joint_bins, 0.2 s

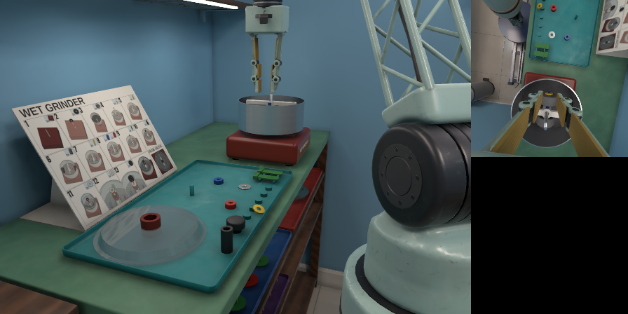R joints 54 27 92 0 60 35, 482 -623 256, 0 0 -100, 100 2 0, 38. Torso joints 22. Base. Camera 114 549 408, 36 -88 -31, -93 -38 0

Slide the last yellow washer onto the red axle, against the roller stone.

128 128 128 128 128 128 55 128 128 129 128
